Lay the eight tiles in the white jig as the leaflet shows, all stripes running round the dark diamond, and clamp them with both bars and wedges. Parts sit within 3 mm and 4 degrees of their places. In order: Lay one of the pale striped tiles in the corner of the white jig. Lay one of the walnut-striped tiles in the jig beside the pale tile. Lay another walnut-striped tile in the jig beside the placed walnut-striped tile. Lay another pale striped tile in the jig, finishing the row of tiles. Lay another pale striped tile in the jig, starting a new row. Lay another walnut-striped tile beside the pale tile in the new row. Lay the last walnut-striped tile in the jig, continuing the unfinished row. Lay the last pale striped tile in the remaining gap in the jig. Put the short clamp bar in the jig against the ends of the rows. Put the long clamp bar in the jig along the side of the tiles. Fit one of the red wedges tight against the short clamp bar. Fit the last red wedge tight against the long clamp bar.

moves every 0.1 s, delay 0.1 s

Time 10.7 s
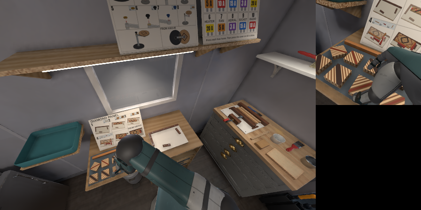C545 R422718309456586473456505590043t515507624i515587626m506543574e479588289

R500500500
hold
hold
hold
R500506500
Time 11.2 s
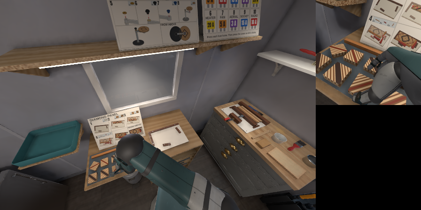C545 R422717309456585473456505590043t515507624i515587626m506543574e479586289

R500513500
R500518500
R499520501500500501500t500505500i500496500
R500516500
R501509500t500505500i500496500
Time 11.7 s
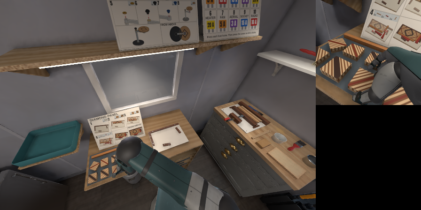C545 R422726309455585473456505590039t515510624i515584626m506543574e477595290

R501504500t500504500i500496500
Rt500502500i500498500
Rt500506500i500494500m500500498
Rt501510499i501489499m500500497
Rt501511499i501489499m500500497
Rt501513499i501488499m500500497
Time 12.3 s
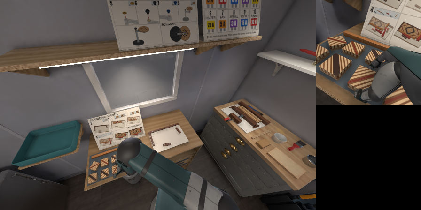C545 R422727309455585473456505590032t515514624i515580626m506543572e477596290

Ri501487499m500500497
R500499500m500500497
R500497500m500500497
R501493500
R502484502501499499500i501488498m500500497
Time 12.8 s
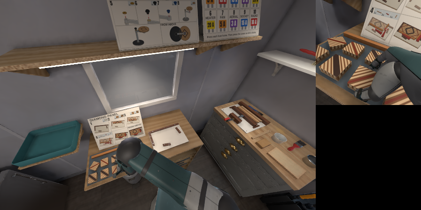C545 R422725309455585473456505590032t515515625i515580626m506544567e477594290

R505475505501499498500
R512471511502500497500
R521472519503501496500m500501498
R530481527503502495500
R535491532503504495500
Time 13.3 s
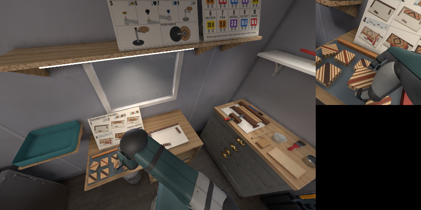C545 R431712317460589478457504590032t515514625i515580625m506544563e485580293

R537496535503504495500
R538498535503504495500
R539498536503505495500
R540498537503505494500
R540498537502505494500
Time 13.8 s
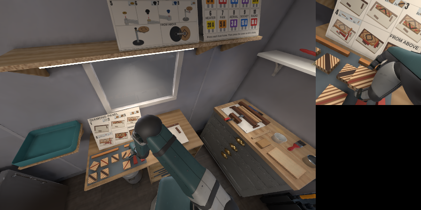C545 R452711337468594486466502594032t515514625i515580625m506545563e496576304

R539498536502505494500
R539499536502505494500
R540499537502505494500
R540498537501505494500
R540498537501505494500
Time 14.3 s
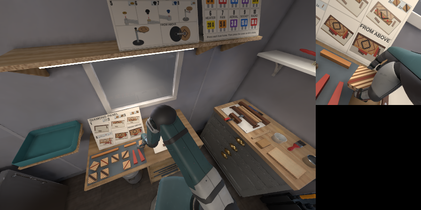C545 R473710356477597491475503597032t515514625i515580625m506545563e509574314

R540499536501504494500
R539499536501504494500
R538503535500504495500
R534507531500503495500
R524510522500501496500
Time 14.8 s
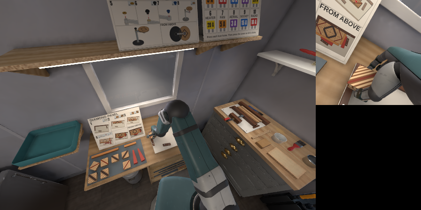C545 R493712375486599492482505598032t515514625i515580625m506545563e521577322

R514510512
R507507505
hold
R501500501500500500500
R501499500
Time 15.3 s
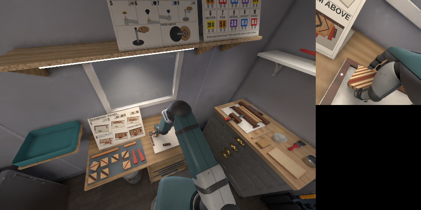C545 R496715379488599493483505598032t515514625i515580625m506545563e523580324

R501500500
R500504500500499499500
R500509500
R500513500
R501515500500499499500
R504515500501498498500
